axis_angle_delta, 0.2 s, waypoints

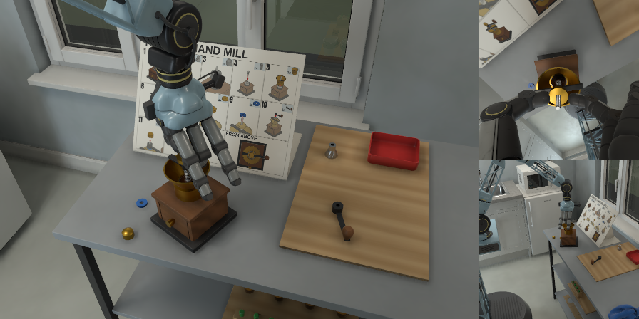R 695 0 189, 0 1 -100, -55 -84 -1, 30, tips 0 -28 158, 30 125 157, 0 26 160, -30 123 158. Base. Camera 107 -351 769, 70 28 -66, 35 -94 -3

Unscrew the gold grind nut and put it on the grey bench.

position: -0.1 0.0 0.0; rotation: 0.00 0.00 -1.00 36.2; gripper: 2.6; thumb: 0.0 0.0 -0.1; index: 0.0 -0.1 0.1; middle: 0.0 -0.2 -0.1; ring: 0.0 0.1 -0.1
